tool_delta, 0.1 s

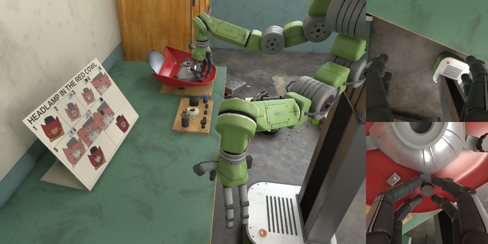R 77 671 1241, 0 100 0, 75 0 66, 14, tips 19 -15 146, 18 15 147, -18 15 147, -18 -15 147. L 103 605 462, 0 100 0, -20 0 98, 126, tips 18 74 147, 18 -74 147, -18 -74 147, -18 74 147. Base. Camera 730, -1 61 79, 100 2 0

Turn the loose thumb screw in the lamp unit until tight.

R500500501500500437501t500500500i500500500m500500499r500501500 L500500500 B500500500
